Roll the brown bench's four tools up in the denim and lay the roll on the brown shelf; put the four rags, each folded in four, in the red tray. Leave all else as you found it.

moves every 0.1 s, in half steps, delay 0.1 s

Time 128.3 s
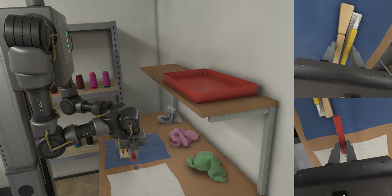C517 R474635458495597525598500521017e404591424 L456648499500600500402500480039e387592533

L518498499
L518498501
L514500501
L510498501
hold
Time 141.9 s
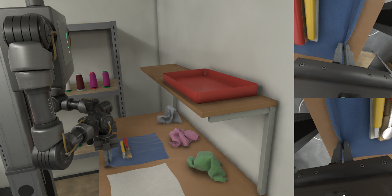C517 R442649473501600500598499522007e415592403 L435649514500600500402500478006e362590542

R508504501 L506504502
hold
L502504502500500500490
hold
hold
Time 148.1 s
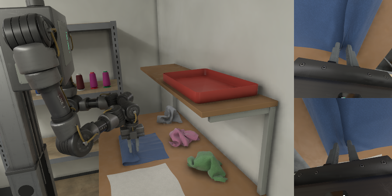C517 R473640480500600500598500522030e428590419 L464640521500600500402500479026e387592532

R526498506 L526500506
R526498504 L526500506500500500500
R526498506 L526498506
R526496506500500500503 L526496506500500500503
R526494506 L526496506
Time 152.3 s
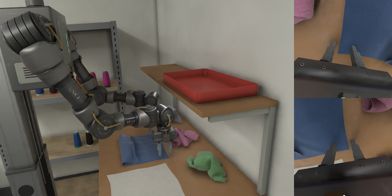C517 R511647479500600500598500521040e448581436 L501647535500600500402500479041e424582538

R500500500 L500500500
R500500500 L500500500
hold
hold
hold
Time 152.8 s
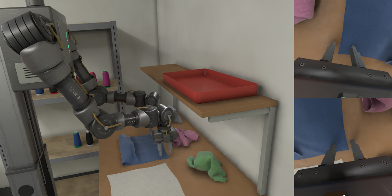C517 R511647479500600500598500521040e448581436 L501647535500600500402500479041e424582538

R500502500 L500502500
R500506500 L500504500
R500508500 L500506500
R500508500 L500508500
R500506500 L500508500
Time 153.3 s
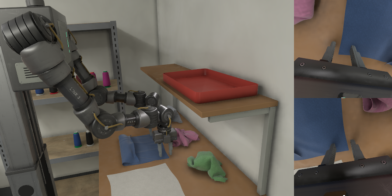C517 R512648479500600500598500521040e448581436 L501648535500600500402500479041e424582538

R500504500
R500500500 L500500500
hold
R500500500
hold
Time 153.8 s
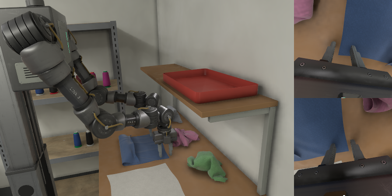C517 R512649479500600500598500521040e448581436 L501649535500600500402500479041e425582538

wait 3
R500502500 L500502500
R500504500 L500504500
R498506500
R498506500500500500490 L500504500500500500490
R496506500 L496504498
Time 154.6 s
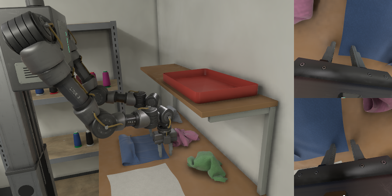C517 R512649479500600500598500521040e448581436 L501649535500600500402500479040e425582538

R492504497500500500480 L492504497500500500483
R490504497 L490504497
R492504497500500500490 L492504499500500500490
R490506497 L490504497
R490506497500500500495 L490506499500500500495
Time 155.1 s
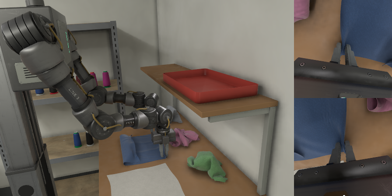C517 R510649479500600500598500521010e447582435 L499649534500600500402500479010e423583538

R488504497500500500495 L488506499500500500495
R490506495 L488506497
hold
R496506498
hold
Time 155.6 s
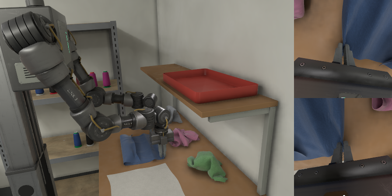C517 R508649478500600500598500521006e445583434 L498649534501600500402501479006e421584538

hold
hold
R494494498500500496500 L492494499500500496500
R488482495501500490500 L486482499503500492500
R481468492501500484500 L480468496503498486500
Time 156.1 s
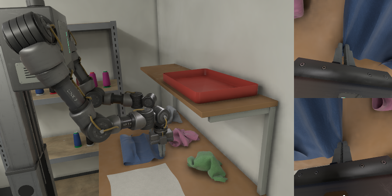C517 R508649478501600501598499521003e444583434 L497649534501600500402501479006e419585538

R476458494503500482500 L474458494503498482500
R471456492503500482500 L466456493505500482500
R468458494503500484500 L466458493505500484500
R466462493503500484500 L464462493503500486500
R464464493503500486500 L462466493503500486500
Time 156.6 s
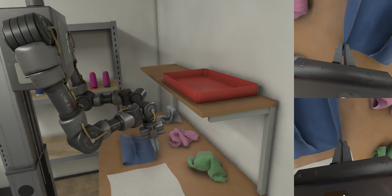C517 R500637477517598503596482521003e436588422 L489637532517598504404517479006e405589539

R461468491503500488500 L461468491503500488500
R459470491503500490500 L459470491503500488500
R459472491503500490500 L457472491501500490500
R459474491501500492500 L455474490501500492500
R467482491500500494500 L463482491500500494500
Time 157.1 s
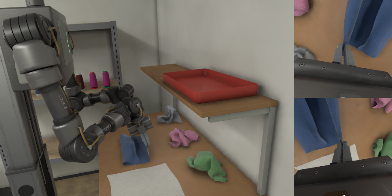C517 R490629474528596506594471520003e435589407 L479629530527596506406528479006e391591544

R474488494 L474488494
R486494497 L488496497
L496498500
hold
hold
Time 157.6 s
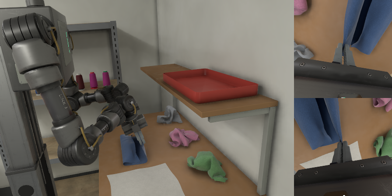C517 R485627473530595506593470520003e437588401 L474627529529595506407530479006e385591547

hold
hold
hold
R498500498 L498500502
hold
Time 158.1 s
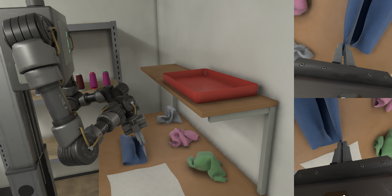C517 R485627473530595506593470520003e437588401 L474627529529595506407530479006e385591547

hold
L500500500
hold
R496498500500500498500 L496498500502500498500
R488494497 L486494497
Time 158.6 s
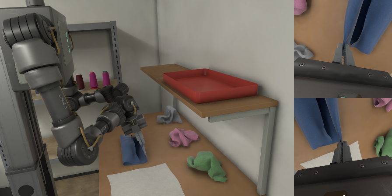C517 R485627473530595506593470520003e437588401 L474627529529595506407530479006e385591547

R476490494502498496500 L474492494502500496500
R463490491502498494500 L463490491500502494500
R455492490502500494500 L457490491500502494500
R457494491500500494500 L457494491502500494500
R459496491500500494500 L459498491502500494500
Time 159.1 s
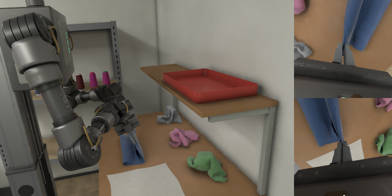C517 R477625471534594508592465520003e441586394 L465625527534594507408535480006e380590555

R460498493500500494500 L459500491500500494500
R458502493502500496500e542478481 L461502489500500494500
R459506491502500496500e543478487 L459506489500500494500
R459512489500500494500e543478493 L459512489500502494500
R461518491500500494500e542478501 L459518487500502496500
